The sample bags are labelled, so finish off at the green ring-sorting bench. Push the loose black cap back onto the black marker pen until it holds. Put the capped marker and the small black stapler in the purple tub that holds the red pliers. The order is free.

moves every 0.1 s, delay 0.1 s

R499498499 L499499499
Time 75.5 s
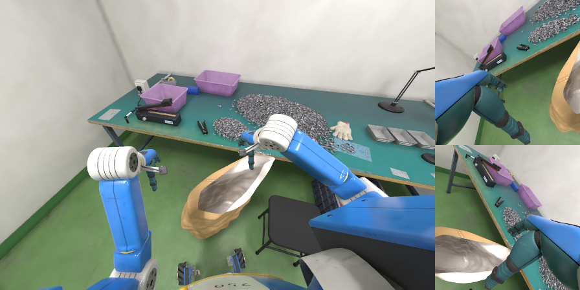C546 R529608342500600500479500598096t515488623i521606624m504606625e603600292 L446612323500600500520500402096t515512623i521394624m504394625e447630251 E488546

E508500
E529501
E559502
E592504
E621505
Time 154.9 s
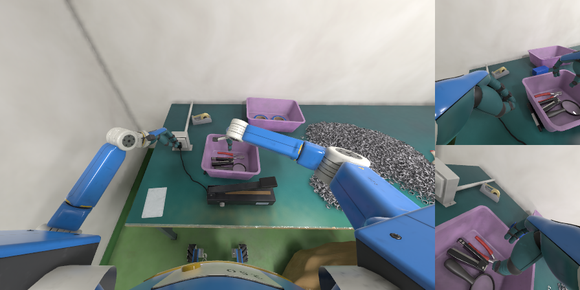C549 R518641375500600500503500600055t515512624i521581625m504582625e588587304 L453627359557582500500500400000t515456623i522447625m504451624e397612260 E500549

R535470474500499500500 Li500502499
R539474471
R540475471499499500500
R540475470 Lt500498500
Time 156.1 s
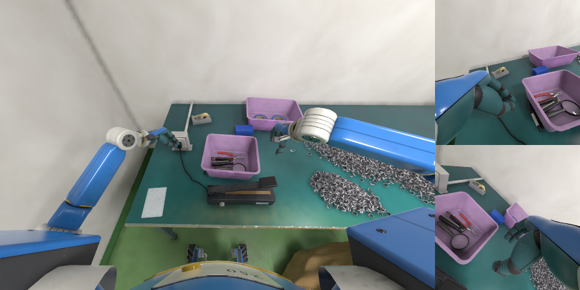C549 R561609344499600501501499600055t515512624i521581625m504582625e630558270 L453627359557582500500500400000t515456623i522447626m504450624e396612260 E500549

R531477476
R525482481
R518486486
R510492492
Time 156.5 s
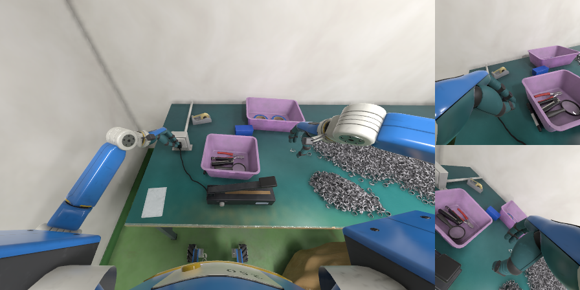C549 R574601335499600500500500600055t515512624i521581625m504582625e635540253 L453627360557582500500500400000t515456623i522447626m504450624e396612260 E500549

hold
R500499499
hold
hold
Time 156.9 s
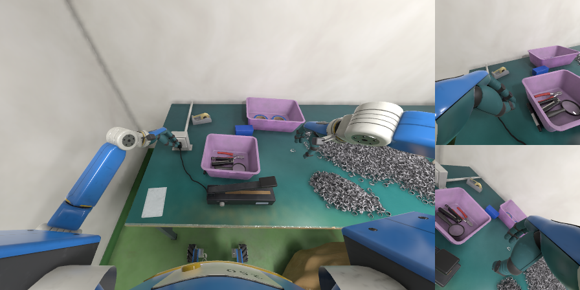C549 R576599333499600500500500600055t515512624i521581625m504582625e635535249 L453627360557582500500500400000t515456623i522447626m504450624e396612260 E500549

hold
hold
R499499498
hold
Lt500497499
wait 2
Lt502497499i500499500m500500501
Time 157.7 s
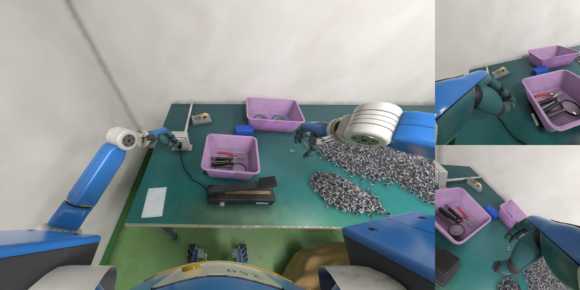C549 R576599333499600500500500600055t515512624i521581625m504582625e635535249 L453627360557582500500500400000t515456623i522447626m504450624e396612260 E500549

Lt522488496i503472503m500487505
Lt540475485i506439494m498452507
Lt543462471i504422475m500415491
Lt525457461i501438469m501415474
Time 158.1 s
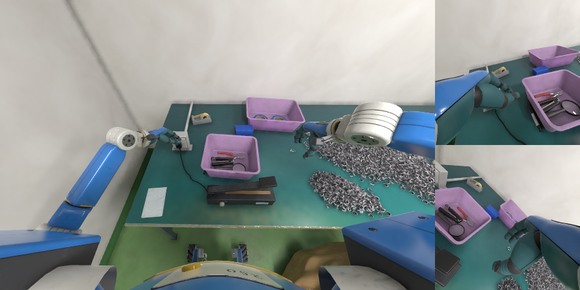C549 R576599333499600500500500600055t515512624i521581625m504582625e635535249 L453627360557582500500500400014t546441616i527404627m503420633e396612260 E500549

Lt503462463
Lm501478482
Lt493491493i500499498m501496495
Lt495502505i501507507m500524516
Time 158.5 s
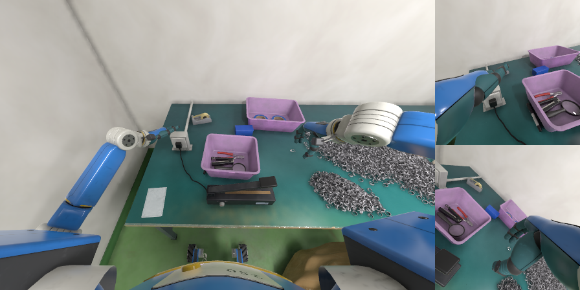C549 R576599333499600500500500600055t515512624i521581625m504582625e635535249 L453627360557582500500500400030t559398575i526357598m504349605e396612260 E500549

Lt494512514i502519516m501580517
Lt485518516i502526518m501605478
Lt478518512i502520512m501580441
Lt477511507i501511505
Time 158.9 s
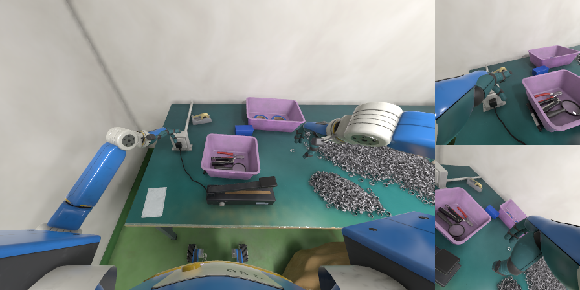C549 R576599333499600500500500600055t515512624i521581625m504582625e635535249 L453627360557582500500500400000t553415592i528383619m505447608e396612260 E500549

Lt484506501i501503501
Lt488505500i501501499m500499493
Lt495505495i501499498
L500501498501501500500t499506497i501498498
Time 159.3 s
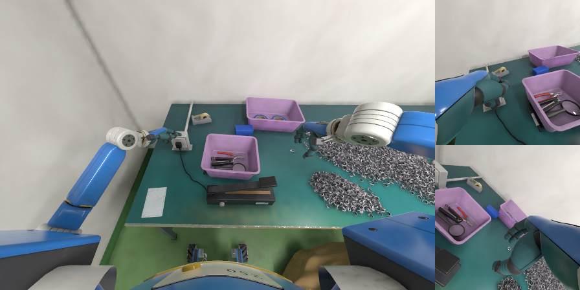C549 R576599333499600500500500600055t515512624i521581625m504582625e635535249 L453627360557582500500500400000t534416597i528393624m505460565e396612260 E500549

L501506497501503501500i501497498
L502512495502505502500t499501500i501497498
L503518493503507503500t499502498i501497497
L504524491504508504500
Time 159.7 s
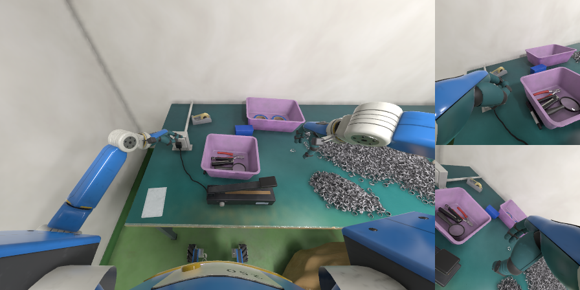C549 R576599333499600500500500600055t515512624i521581625m504582625e635535249 L453630359556583499495502400000t533420596i528394624m505459564e396612260 E500549

L506528491505510504500
L506529490506511504500t500501500i500498499
L505529490506511504500
L505530489505511505500
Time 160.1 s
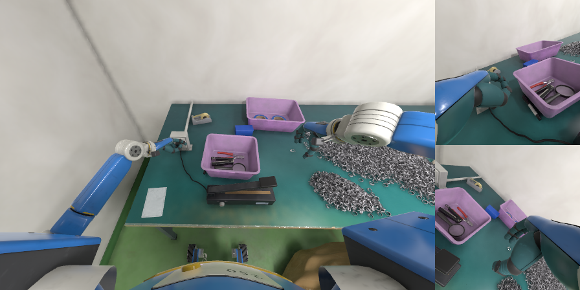C549 R576599333499600500500500600055t515512624i521581625m504582625e635535249 L455642355551586498481508402000t533422594i529390621m505459564e396614256 E500549

L506530490505511505500
L506530490505511505500
L506530490505511504500
L507530491505510504500
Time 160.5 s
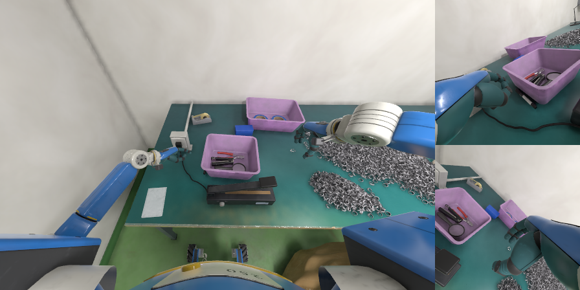C549 R576599333499600500500500600055t515512624i521581625m504582625e635535249 L457654352544590496466513407000t533422594i529390621m505459564e397615254 E500549

L510530491505509504500
L513529493504507503500
L516528494502505502500
L518527497501503501500
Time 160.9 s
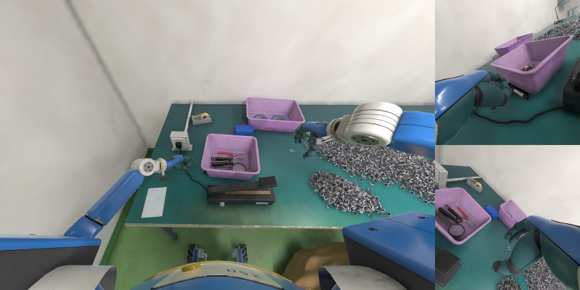C549 R576599333499600500500500600055t515512624i521581625m504582625e635535249 L462667349540592497455516412000t533422594i529390621m505459564e400617254 E500549

L521527498
L521526498
L521525498
L517520499
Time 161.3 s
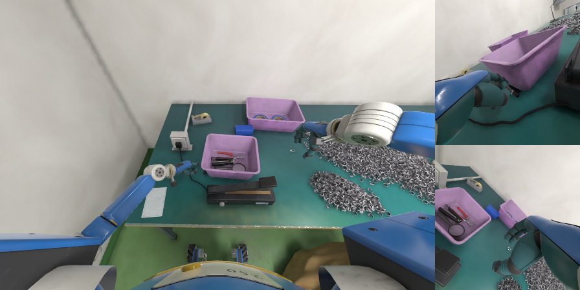C549 R576599333499600500500500600055t515512624i521581625m504582625e635535249 L470678348539592496453516413000t533422594i529390621m505459564e406621255 E500549

L513515499
L508509499
L504504499
hold
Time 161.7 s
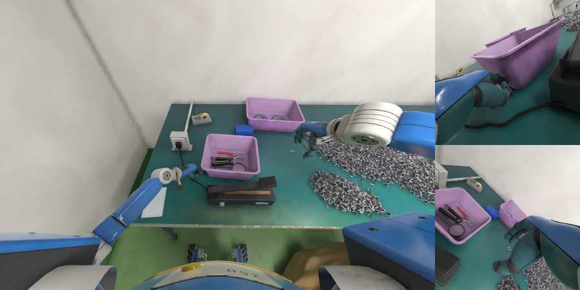C549 R576599333499600500500500600055t515512624i521581625m504582625e635535249 L474684348539592497454517413000t533422594i528391622m505459564e411623256 E500549

hold
hold
L501500499496500501500
L502501499491500501500i502499500
L504502500488501501500
